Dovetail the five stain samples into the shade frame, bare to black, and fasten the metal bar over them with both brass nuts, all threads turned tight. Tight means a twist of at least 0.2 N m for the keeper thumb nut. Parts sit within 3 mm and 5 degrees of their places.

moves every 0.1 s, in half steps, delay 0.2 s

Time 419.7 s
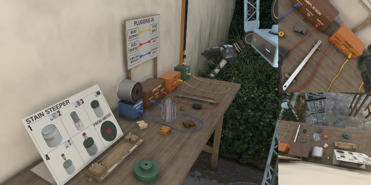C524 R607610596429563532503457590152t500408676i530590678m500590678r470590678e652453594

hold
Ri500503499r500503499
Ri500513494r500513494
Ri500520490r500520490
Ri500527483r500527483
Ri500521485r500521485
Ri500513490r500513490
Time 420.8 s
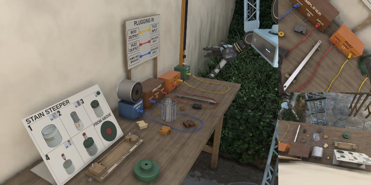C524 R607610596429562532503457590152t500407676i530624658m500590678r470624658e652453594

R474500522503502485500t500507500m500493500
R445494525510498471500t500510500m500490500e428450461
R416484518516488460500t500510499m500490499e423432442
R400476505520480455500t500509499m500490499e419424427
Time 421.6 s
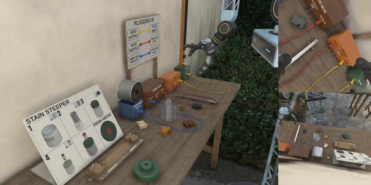C524 R583605599451580533469448579124t500424676i530625657m500571678r470625657e631436579

R418460430519452466500t500507500m500489500e435452413
R423462423518450469500t500508499m500489500e444458414
R431464420515448472500t500509499m500489500e454462416
R438466416512448474500t500509500m500495500e458464415
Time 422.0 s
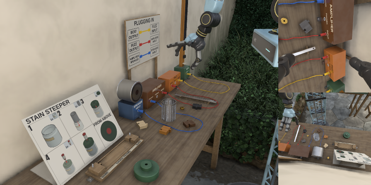C524 R564597586462587530431451554103t500432676i530625657m500558678r470625657e616424561

R449470423509452480500t500509500m500496500e461468416
R458474434507458484500t500509500e469474422
R471480449505468488500t500509500e477482438
R479486463504478492500t500503500i500498502m500489499r500498502e484488456
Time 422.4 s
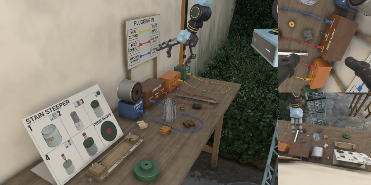C524 R552590569467591525410462520085t500442676i530625657m500550678r470625657e606417543

R491494479502488496500i500500501m500499500r500500501e491494476
Rt500502500e498498491
R500500500t500503500
R500500503500500500500
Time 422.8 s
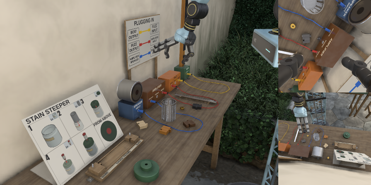C524 R548588562468592523406466506075t500446676i530625657m500545678r470625657e602414533

Ri500501499r500501499
R500498500
hold
Ri500502498r500502498e506502495
Re509504489
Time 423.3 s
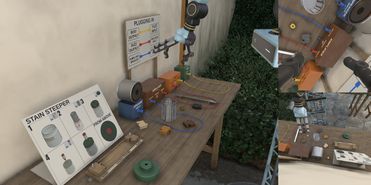C524 R548588563468592523406466506076t500449676i530623658m500548678r470623658e602414533

Re511506485
Re513506481
Re515506480
Re516508476
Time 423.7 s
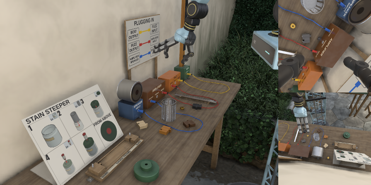C524 R548588563468592523406466506076t500449676i530623659m500548678r470623659e604414531

Re519510473
Re520512471
Re520514468
R500498500e521514466
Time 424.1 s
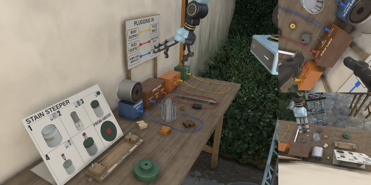C524 R548588563468592523406466506076t500449676i530623659m500548678r470623659e607416526

Re523516465
Re523520462
Re524522460
Re524522460
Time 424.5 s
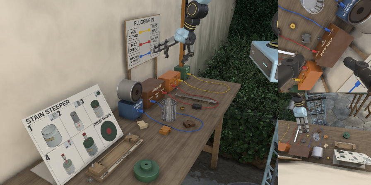C524 R548588563468592523406466506076t500449676i530623659m500548678r470623659e612419520

Re524524460
Re522526461
R500500500e523526462
Re523526465
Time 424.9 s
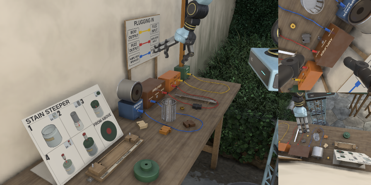C524 R548588563468592523406466506076t500449676i530623659m500548678r470623659e617424511

Re523528468
Re524528472
Re525528477
Re523526481
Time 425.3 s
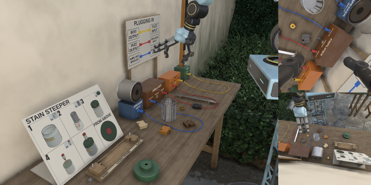C524 R548588563468592523406466506076t500449676i530623659m500548678r470623659e622430504

Re523524484
Re523524486
R500502500e519522489
Re518520493
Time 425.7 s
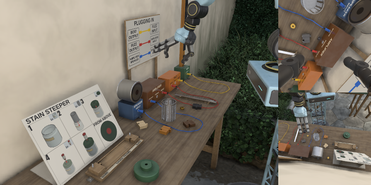C524 R548588563468592523406466506076t500449676i530623659m500548678r470623659e628435499

Re516516494
Re513514494
hold
Re507508496
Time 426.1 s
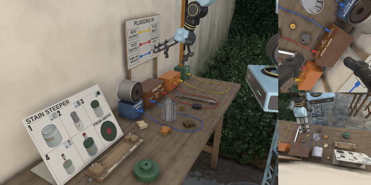C524 R548588563468592523406466506076t500449676i530623659m500548678r470623659e632440497

R500502500
hold
hold
R500500500
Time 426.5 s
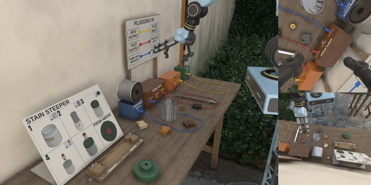C524 R548588563468592523406466506076t500449676i530623659m500548678r470623659e633441497

hold
hold
R486502486500498500500t500499500m500502500
R467506470502492499500t500495500m500505500
R445520450506476495500t500492500m500509500
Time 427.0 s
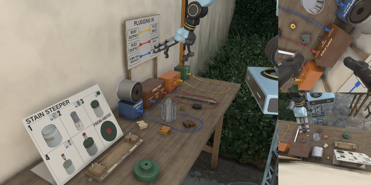C524 R548588563468592523406466506076t500449676i530623659m500548678r470623659e633441497

R429536434511460491500t500489500m500511500
R425548429511450491500t500489500m500511500
R431552436512444493500t500488500m500511500
R440552443512442493500
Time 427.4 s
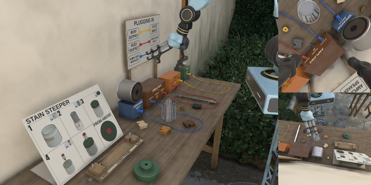C524 R535593551468593521406471484094t500441676i530623659m500558678r470623659e625443496

R445552447513442494500
R448552450513442494500
R452552454513442494500
R455554459513442494500
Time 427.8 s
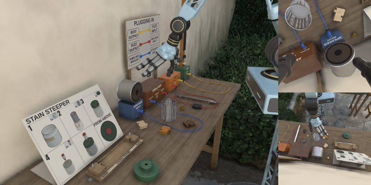C524 R522605539466593516419480444112t500431676i530623659m500567678r470623659e611447500

R457556461515444493500
R457560461516444494500
R460562461516442494500
R465566467512444490500
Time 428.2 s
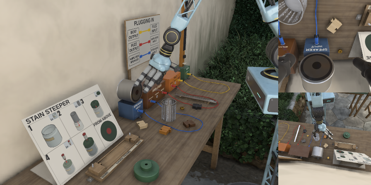C524 R512616530466594511450492414113t500431676i530623659m500567678r470623659e598454504

R466570471511446485500
R468574474506448479500
R471576475503450472500
R476578484499454467500e431578568
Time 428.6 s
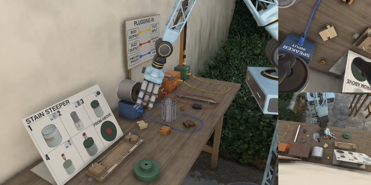C524 R504631523472596507489504401113t500431676i530623659m500567678r470623659e583463508

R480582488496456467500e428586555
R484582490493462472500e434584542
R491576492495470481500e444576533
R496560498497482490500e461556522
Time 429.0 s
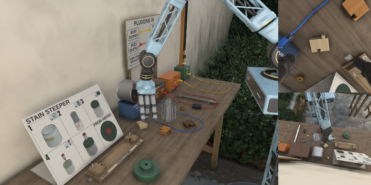C524 R500648520494600499525501403113t500431676i530623659m500567678r470623659e568479520

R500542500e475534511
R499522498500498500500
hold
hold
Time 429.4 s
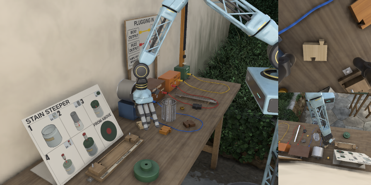C524 R499660519502600497535496407113t500431676i530623659m500567678r470623659e559492526

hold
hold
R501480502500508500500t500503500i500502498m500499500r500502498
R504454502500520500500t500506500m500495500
